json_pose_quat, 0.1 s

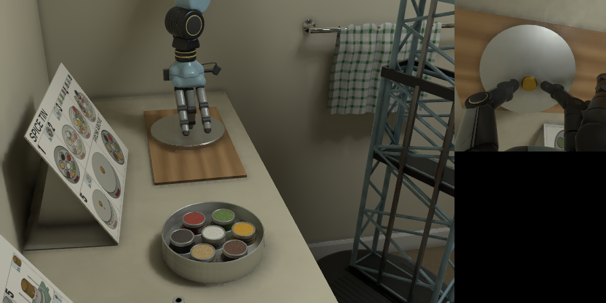R 439 -473 59, 2 5 -100, 39 92 5, 42, tips 0 -34 176, 30 124 157, 0 31 178, -30 122 159. Camera 1235 704 711, -55 -69 -47, -78 62 2
{"arm": {"position": [0.439, -0.473, 0.059], "rotation": [0.003, 0.197, 0.980, 0.024], "gripper": 0.042, "thumb": [0.000, -0.034, 0.176], "index": [0.030, 0.124, 0.157], "middle": [0.000, 0.031, 0.178], "ring": [-0.030, 0.122, 0.159]}}

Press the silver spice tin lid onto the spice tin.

{"arm": {"position": [0.439, -0.472, 0.054], "rotation": [0.004, 0.197, 0.980, 0.023], "gripper": 0.033, "thumb": [0.000, -0.029, 0.176], "index": [0.030, 0.125, 0.157], "middle": [0.000, 0.026, 0.178], "ring": [-0.030, 0.124, 0.156]}}
